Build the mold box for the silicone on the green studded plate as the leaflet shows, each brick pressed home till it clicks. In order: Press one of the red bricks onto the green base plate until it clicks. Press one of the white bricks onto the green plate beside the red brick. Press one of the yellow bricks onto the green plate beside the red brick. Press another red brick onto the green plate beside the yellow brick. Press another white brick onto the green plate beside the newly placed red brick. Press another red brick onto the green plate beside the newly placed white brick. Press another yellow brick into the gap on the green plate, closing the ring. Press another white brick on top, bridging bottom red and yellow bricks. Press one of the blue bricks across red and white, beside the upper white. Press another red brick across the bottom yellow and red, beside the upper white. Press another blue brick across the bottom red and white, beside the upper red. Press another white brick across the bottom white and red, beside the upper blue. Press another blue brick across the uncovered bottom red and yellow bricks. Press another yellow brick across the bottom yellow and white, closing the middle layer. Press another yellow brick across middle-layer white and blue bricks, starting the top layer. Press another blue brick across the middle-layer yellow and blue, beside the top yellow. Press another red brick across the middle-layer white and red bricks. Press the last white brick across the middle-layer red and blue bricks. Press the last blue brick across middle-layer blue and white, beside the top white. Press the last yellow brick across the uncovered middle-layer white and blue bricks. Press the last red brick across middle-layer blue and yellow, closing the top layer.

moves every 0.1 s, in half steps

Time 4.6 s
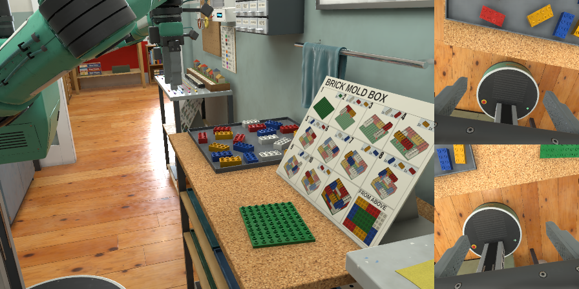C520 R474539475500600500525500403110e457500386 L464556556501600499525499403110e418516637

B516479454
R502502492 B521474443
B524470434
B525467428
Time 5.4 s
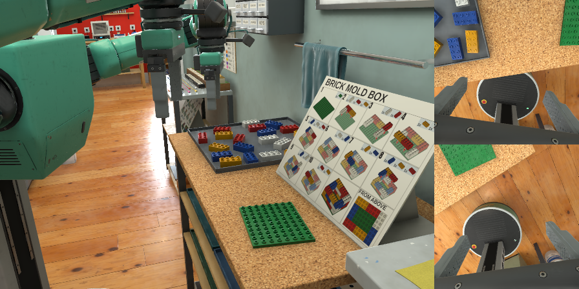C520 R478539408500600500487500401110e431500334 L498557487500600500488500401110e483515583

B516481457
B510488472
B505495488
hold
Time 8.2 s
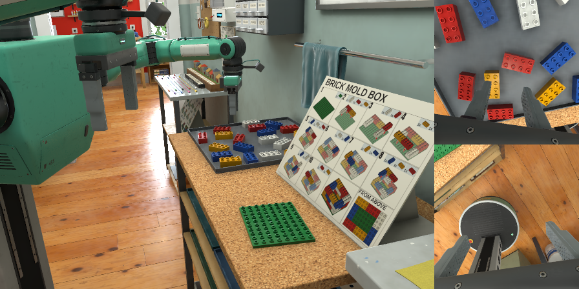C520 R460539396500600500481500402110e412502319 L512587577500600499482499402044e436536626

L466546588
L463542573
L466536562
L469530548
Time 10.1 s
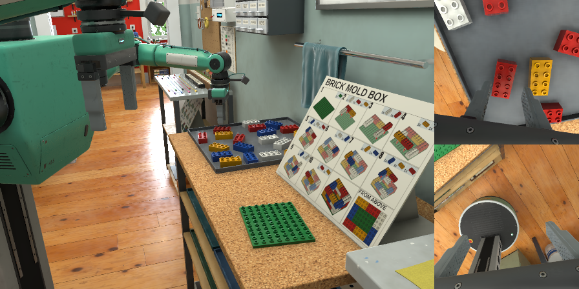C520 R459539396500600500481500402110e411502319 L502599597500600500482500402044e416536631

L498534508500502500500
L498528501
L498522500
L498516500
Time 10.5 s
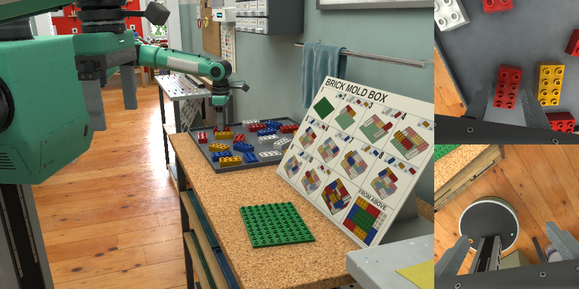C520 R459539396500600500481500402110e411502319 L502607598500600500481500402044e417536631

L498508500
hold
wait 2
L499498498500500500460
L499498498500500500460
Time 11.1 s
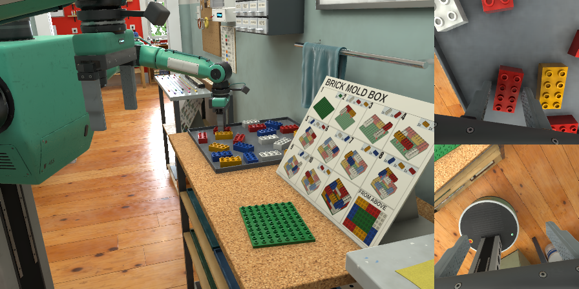C520 R459539396500600500481500402110e411502319 L502608598500600500481500402044e417536631

L498498500500500500460
L498496500500500500490
L498486500500500500490
L498468500500500500490
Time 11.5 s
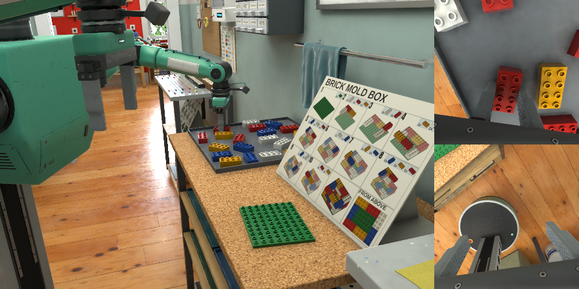C520 R459539396500600500481500402110e411502319 L502608598500600500481500402031e417536631

L499452496
L501444488500502500500
L502448474500506500500
L507460454500512500500
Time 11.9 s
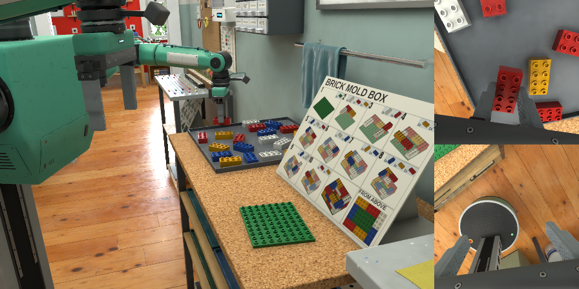C520 R459539396500600500481500402110e411502319 L503597596500600500479500402031e417536631

L514472435502516500500
L518480418502520500500
L522486404500522500500
L522494394498524500500
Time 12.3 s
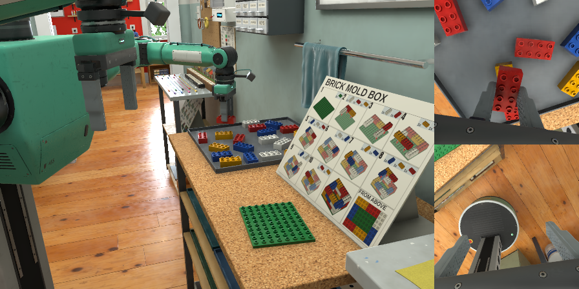C520 R459539396500600500481500402110e411502319 L507593579500600501466500406031e428536629

L523496390498524500500
Re500500500 L521496390500524500500e591498467
L521496390500522500500e594494462
L523494390500522500500
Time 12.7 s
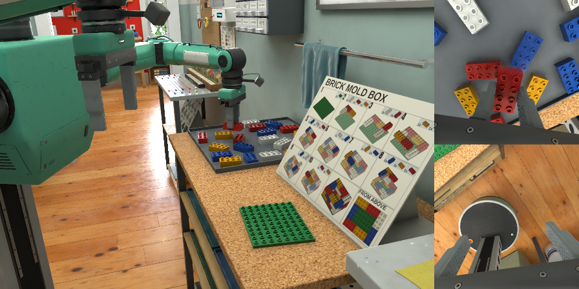C520 R459539396500600500481500402110e411502319 L512593556500600500450500413031e447536622

L523498390498524500500
L523498390498524500500
L523496392500524500500
L523494390500524498500e589496432
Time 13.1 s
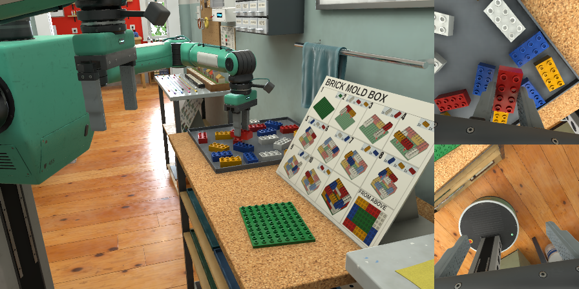C520 R459539396500600500481500402110e411502319 L518592533499600500436500423031e466536610

L523496390499522498500e585496424
L523496390498522500500e579498421
L523496390500524500500e575500416
L523496390500524500500e569496412
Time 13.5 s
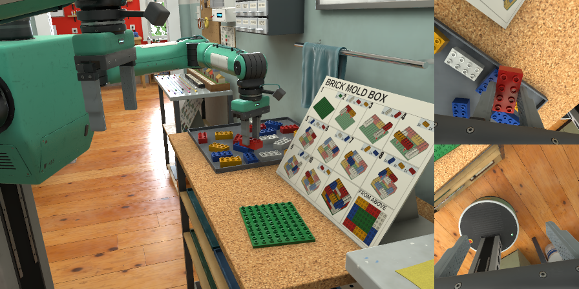C520 R459539396500600500481500402110e411502319 L523592510500600500424500435031e483535594

L523496392498524500500
L525496393499522498500
L525498393499522498500
L523498392500524500500
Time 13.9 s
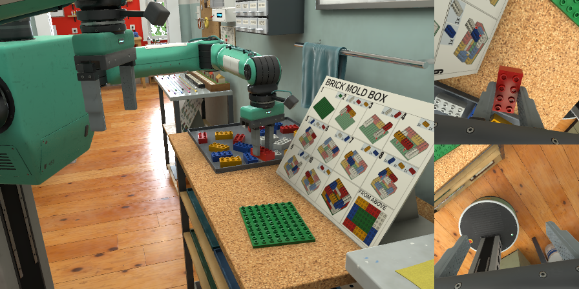C520 R459539396500600500481500402110e411502319 L528592490500600500415500447031e495536574

L523498392500524500500e539500394
L523498390499524498500e535498393
L524498397499524498500e526496395
L521500406499524498500
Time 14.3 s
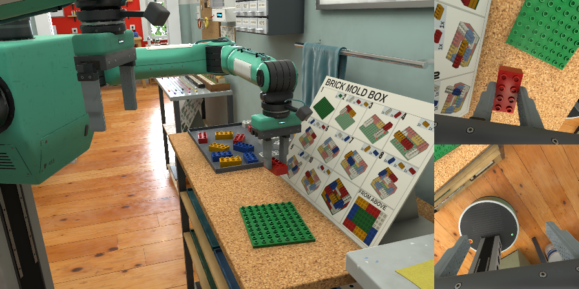C520 R459539396500600500481500402110e411502319 L533592467499600501407500463031e503535552

L518502420499522498500
L514504435498522500500
L512506453498522500500
L508506467498520500500
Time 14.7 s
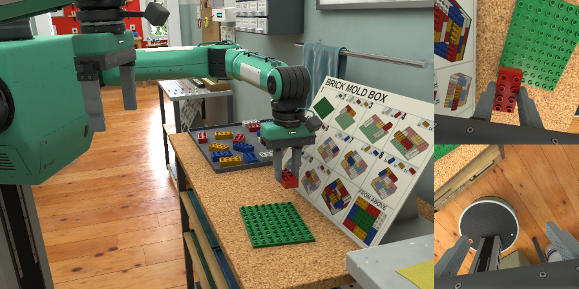C520 R459539396500600500481500402110e411502319 L537593449499600500402499481031e505536537

L503508478500514498500
L501508488500508498500
L501508496500506500500
L500508500
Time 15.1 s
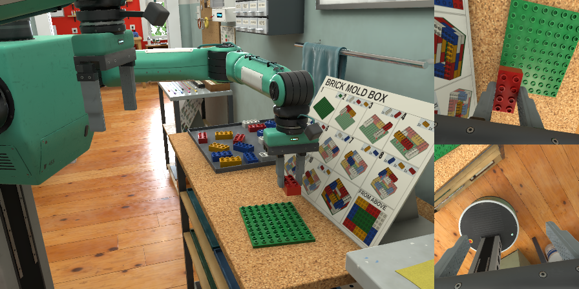C520 R459539396500600500481500402110e411502319 L538595446500600501401500488031e505538533

L500508502
L498508501
L498506501
hold
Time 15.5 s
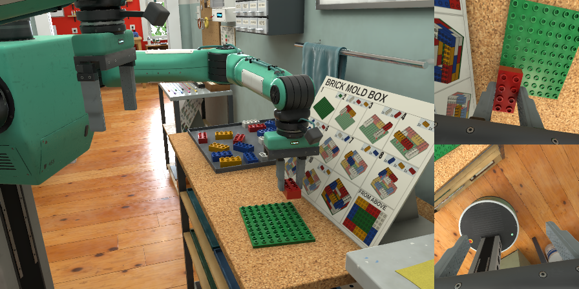C520 R459539396500600500481500402110e411502319 L538597446500600500401500489031e505539533

L499500504
hold
hold
L498498501
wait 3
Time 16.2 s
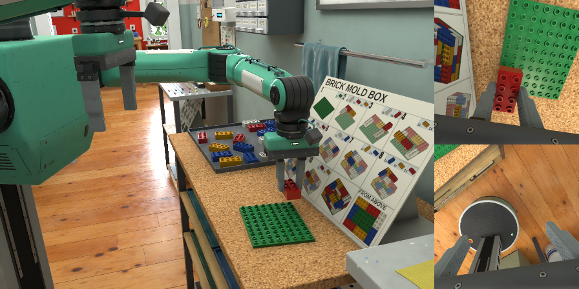C520 R459539396500600500481500402110e411502319 L538597446500600500401500489031e505539533

L497498505
hold
hold
hold
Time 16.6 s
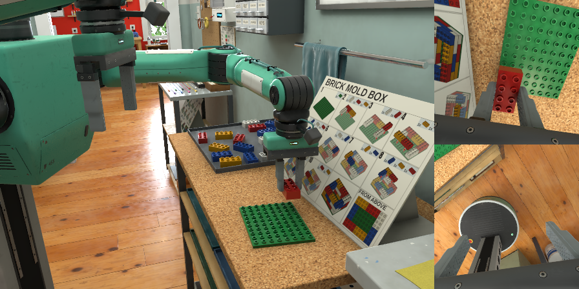C520 R459539396500600500481500402110e411502319 L538597446500600500401500489031e505539533

L500522502
L499542504499500498500e501518496
L499542504
L499524504
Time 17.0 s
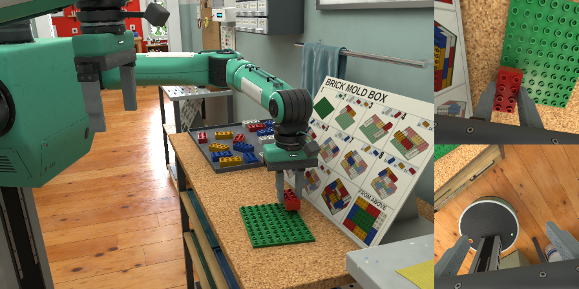C520 R459539396500600500481500402110e411503319 L538604446501600500401501489031e505542533

L498516501
L498516501
L498518501
L500522502
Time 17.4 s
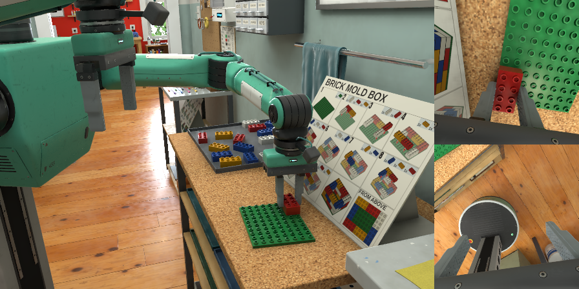C520 R459539396500600500481500402110e411502319 L538607446501600500401501489031e505543533

L500530502
L500540502
L499536504
L497534503
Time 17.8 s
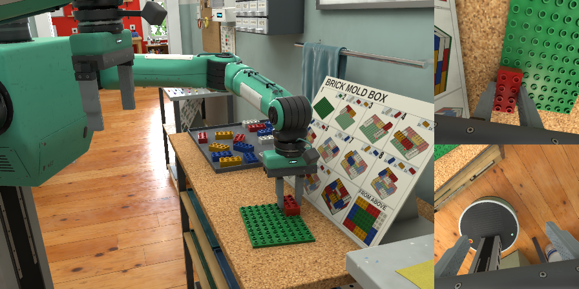C520 R459539396500600500481500402110e411502319 L538608446501600500401501489031e505544533

L499520504
L499508504
L497504503
hold
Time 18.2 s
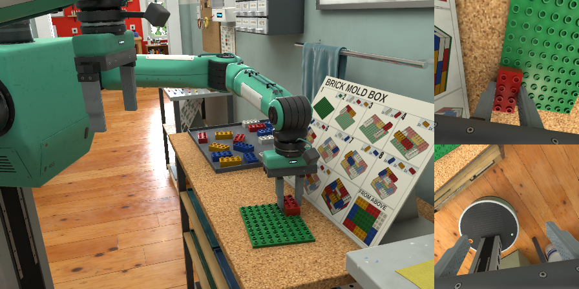C520 R459539396500600500481500402110e411503319 L538608446501600500401501489031e505544533

hold
hold
L498498501500500500500
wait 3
L500498502500500500514
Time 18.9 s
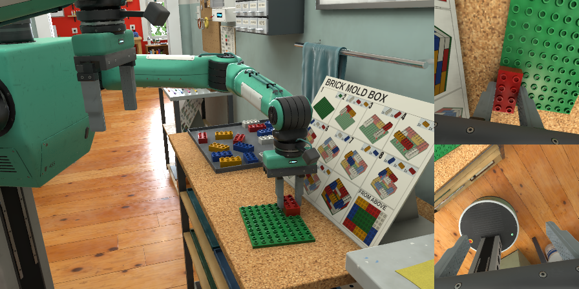C520 R459539396500600500481500402110e411502319 L538608446501600500401501489031e505544533

hold
hold
hold
L497496503
L497486503
